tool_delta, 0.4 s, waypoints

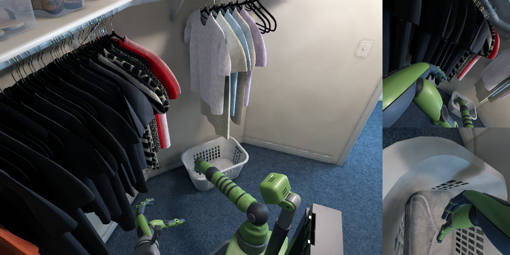R 29 1756 1388, 57 78 26, -81 47 36, 36, tips 14 16 147, 23 66 143, 7 66 144. L -128 757 431, 47 53 70, 84 -2 -55, 118, tips 15 27 141, 23 -110 144, 6 -110 144. Camera 1948, -3 66 75, 100 5 0

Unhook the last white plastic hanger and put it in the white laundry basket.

R498501493499501500510t500493499i501507500m500507500 L500500500
